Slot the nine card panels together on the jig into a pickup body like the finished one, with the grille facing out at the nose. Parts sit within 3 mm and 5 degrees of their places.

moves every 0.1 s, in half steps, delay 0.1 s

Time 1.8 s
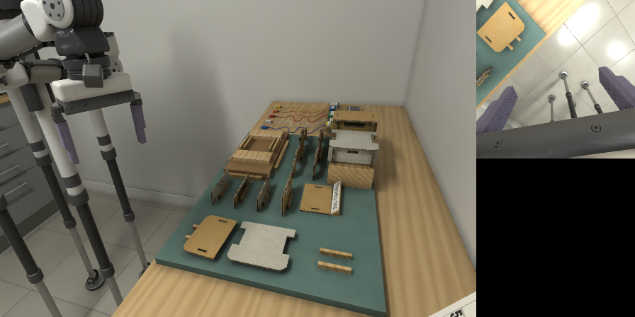C528 R437557371500600494424496435110e358524411

hold
Re504514496
Re510534490
Re511546489
Re518550487
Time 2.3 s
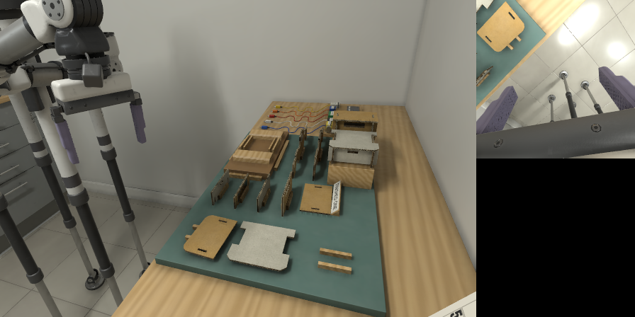C528 R437557371500600495424497435110e360530409

hold
Re506516497
hold
hold
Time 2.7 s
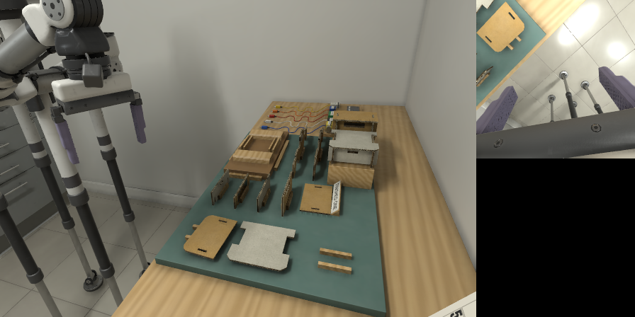C528 R437557371500600495424497435110e361535408

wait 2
B500499500
B500496500
B499491500
B499485500
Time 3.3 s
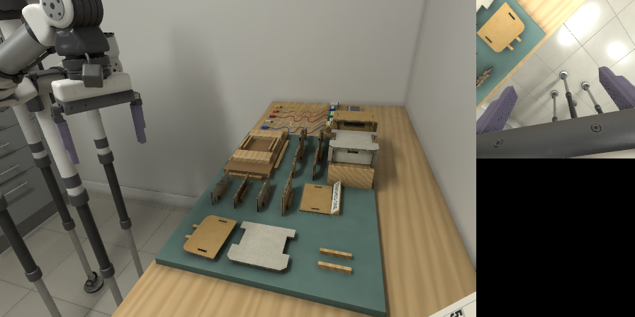C528 R437557370500600494424496435110e361535406

B499480500
B499476500
B499473500
B498469500
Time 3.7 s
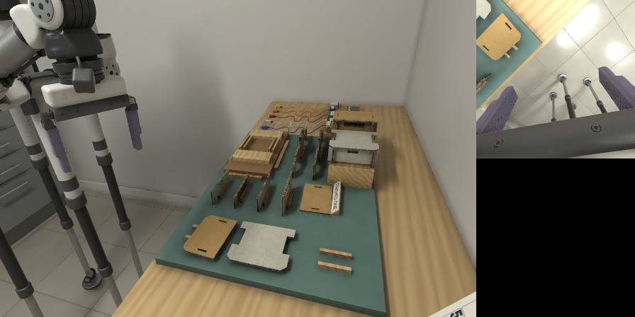C528 R437557361500600494424496435110e361535397

B498465500
B498462500
B498460500
B498459500
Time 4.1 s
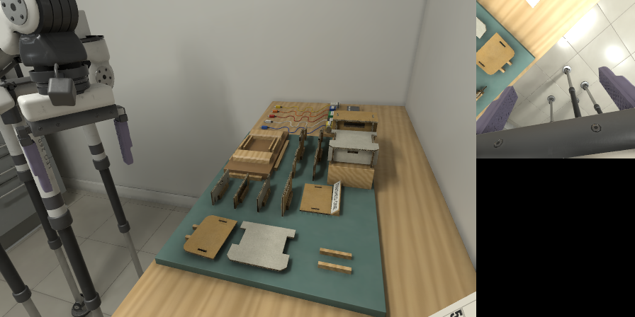C528 R437557346500600495424496435110e362535381

B498457500
B498456500
B497456500
B497457500
